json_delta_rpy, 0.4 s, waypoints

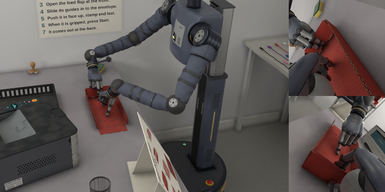R 506 -153 24, 3 26 -97, 0 97 26, 18, tips 16 31 124, 24 63 125, 7 64 125, -10 43 56, -22 41 53. L 501 13 12, 28 1 -96, 3 100 1, 62, tips 11 5 125, 11 -101 125, 6 -44 72, -10 -41 64, -21 -40 58. Base. Camera 894 1785 1176, -28 -81 -51, -95 31 3

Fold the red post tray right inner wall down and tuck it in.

{"right": {"position": {"x": 0.0, "y": -1.2, "z": -16.5}, "rotation": {"roll": -0.1, "pitch": 1.9, "yaw": 0.0}, "grip": 0.13, "thumb": {"thumb_x": 0.1, "thumb_y": 4.6, "thumb_z": -1.0}, "index": {"index_x": -0.3, "index_y": -1.9, "index_z": 0.0}, "middle": {"middle_x": 0.0, "middle_y": -0.3, "middle_z": 0.0}, "ring": {"ring_x": 0.0, "ring_y": -1.1, "ring_z": 3.6}, "little": {"little_x": 1.0, "little_y": -1.0, "little_z": 1.5}}, "left": {"position": {"x": -0.8, "y": 2.1, "z": -17.4}, "rotation": {"roll": 2.3, "pitch": 1.4, "yaw": -0.1}, "grip": 0.66, "thumb": {"thumb_x": 4.0, "thumb_y": 1.0, "thumb_z": 0.0}, "index": {"index_x": 4.2, "index_y": 0.3, "index_z": 1.1}, "middle": {"middle_x": 0.0, "middle_y": 0.0, "middle_z": -0.1}, "ring": {"ring_x": 0.0, "ring_y": -0.1, "ring_z": -0.1}, "little": {"little_x": 0.2, "little_y": 0.0, "little_z": -0.2}}}
